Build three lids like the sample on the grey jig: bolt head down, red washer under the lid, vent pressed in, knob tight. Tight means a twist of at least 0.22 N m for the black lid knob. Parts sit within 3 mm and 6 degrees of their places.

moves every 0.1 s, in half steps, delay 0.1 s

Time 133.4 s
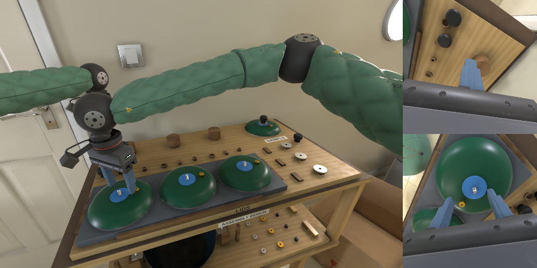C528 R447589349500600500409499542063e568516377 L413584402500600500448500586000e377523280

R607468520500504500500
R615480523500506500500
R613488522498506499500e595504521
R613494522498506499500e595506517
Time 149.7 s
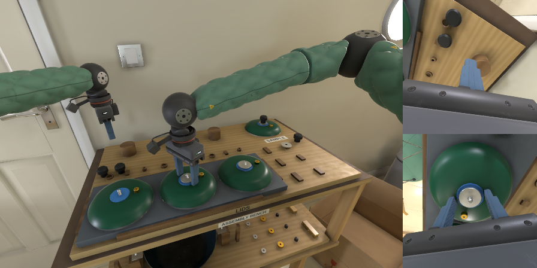C528 R484599360500600500428500569055e607518385 L413584402500600500448500586000e376524280

R522466510
R545462523499502502500
R569470537500502500503e560502500
R587480550500502500500e579506498
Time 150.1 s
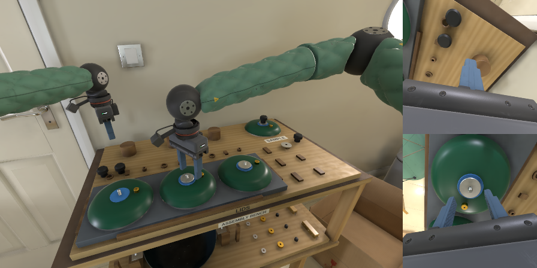C528 R492592365500600500428500570055e617516384 L413584402500600500448500586000e377524280

R596484554500502500500e587512497
R601492557500502500500e591522494
R600492559500502500500e591522492
R601496557500502500500e587526489
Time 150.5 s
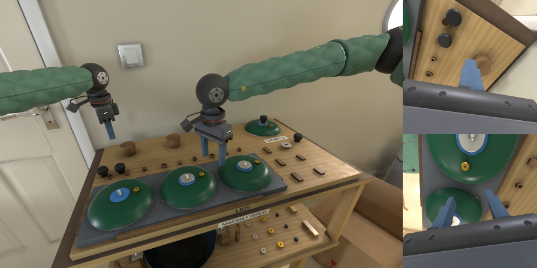C528 R510591375500600500429500571058e639518381 L413584402500600500448500586000e376524280

R601496557501504498500e582524486
R601500557e579528484
R601500557500502500500e578528481
R600500556500502500500e572528479
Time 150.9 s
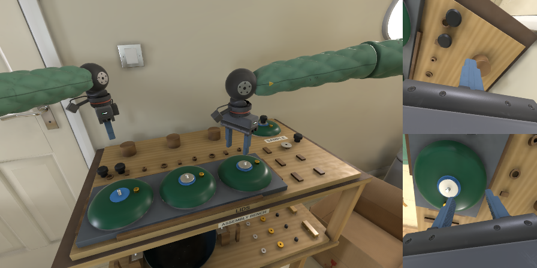C528 R533590389500600500431500572058e660522376 L413584402500600500448500586000e376524279

R601502557e569526477
R600504556501502498500e565528476
R599504558500504500500e559530477
R599508558e555530477
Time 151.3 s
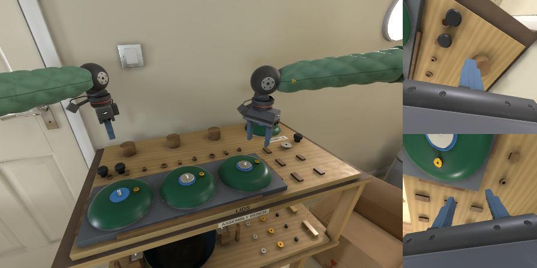C528 R551591399500600500432500573058e677527369 L413584402500600500448500586000e376524279

R600512556e550528476
R598520555501502498500e546532478
R593528552e540532481
R584540548e532532485
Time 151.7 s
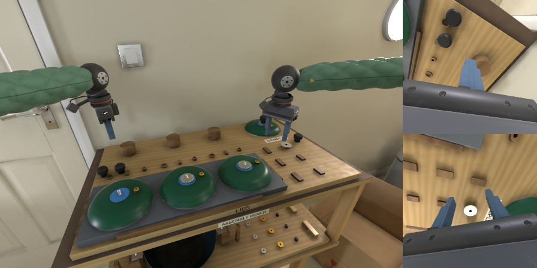C528 R574596413500600500433500574058e691532361 L413584402500600500448500586000e376524279

R569548537500502500500e519534494
R545550526e505530503
R524542511e493520510
R509524501
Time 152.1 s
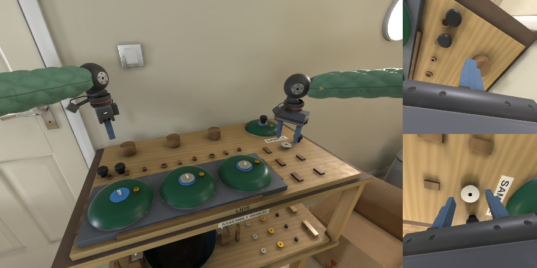C528 R584605419500600499434500575058e696538358 L413584402500600500448500586000e376524279

hold
hold
hold
R500506500502502501500
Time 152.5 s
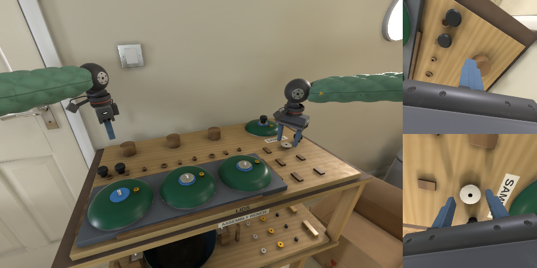C528 R584607418500600499434500575058e696538358 L413584402500600500448500586000e376524279

R500514500
R501514498
R501508498
hold
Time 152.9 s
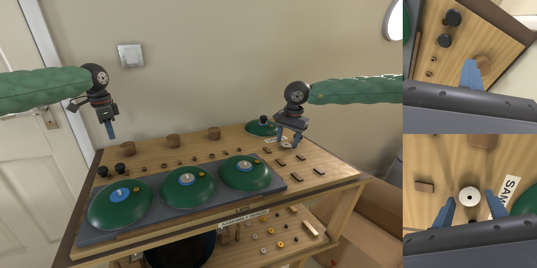C528 R584609419500600500434500575058e696539358 L413584402500600500448500586000e376524279

hold
R502498497500500500479
hold
R503500499
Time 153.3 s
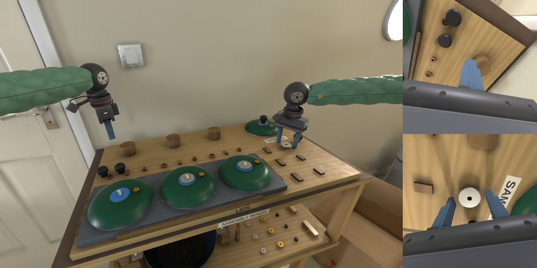C528 R584609418500600500434500575046e696539358 L413584402500600500448500586000e376524279

hold
R501496498
R499480497500500500495
R492460494
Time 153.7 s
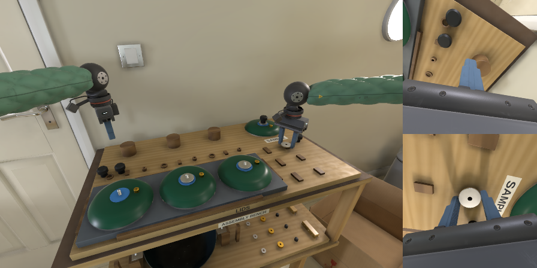C528 R583608418500600500434500575041e696539358 L413584402500600500448500586000e376524279

R472446484
R449442472e452470531
R429450461e437466539
R412458455e425468546
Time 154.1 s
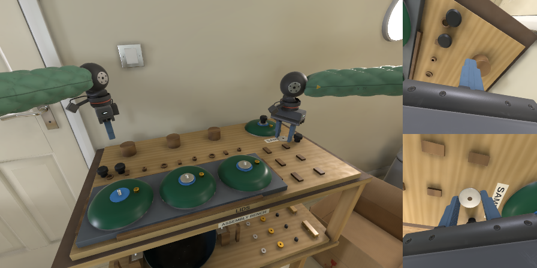C528 R571596412500600500434500576041e690533362 L413584402500600500448500586000e376524279

R406472450e418474548
R404478449e413478549
R402484448e408480549
R402488448e405480547
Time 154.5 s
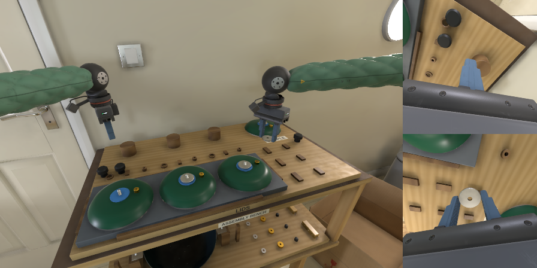C528 R553592404500600500434500576041e676527369 L413584402500600500448500586000e376524280

R401490447e401486546
R400490448e397486544
R400494448e394490541
R402494448e390488536
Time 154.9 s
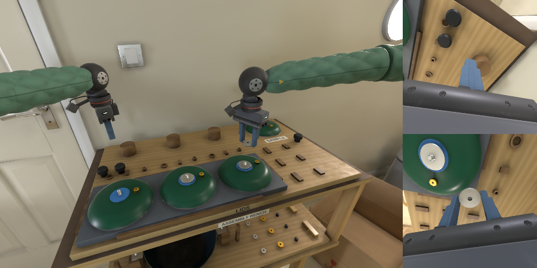C528 R531591393500600500434500576041e657522377 L413584402500600500448500586000e376524279

R404496449e388490533
R401494447e385492530
R401494447e383496526
R401494447e382496521
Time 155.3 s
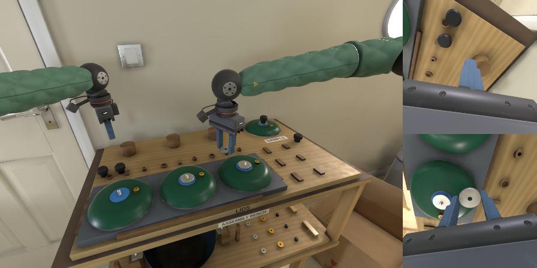C528 R508590381500600500434500576041e637518382 L413584402500600500448500586000e376524280

R401494449e379498517
R403494451e380500512
R404494449e381502508
R402494448e378506504
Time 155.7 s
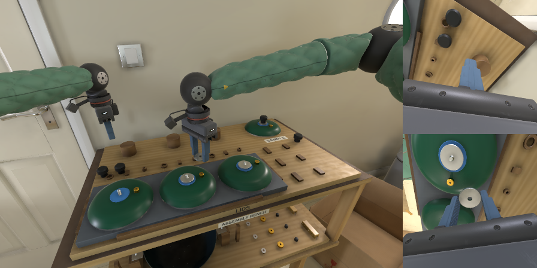C528 R489590373500600500435500576041e615515384 L413584402500600500448500586000e376524280

R401494447e376510500
R401494447e375510495
R401496447e379510490
R401496447e379512485
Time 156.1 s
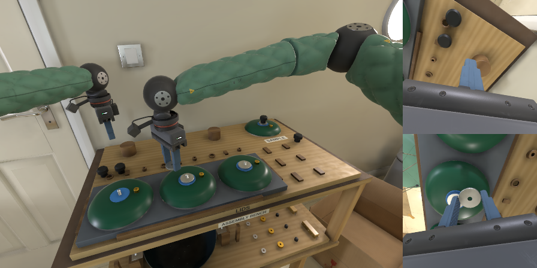C528 R468589362500600500434500576041e592514382 L413584402500600500448500586000e376524280

R401498447e380516481
R402500448e380520476
R409504452e389522475
R420506457
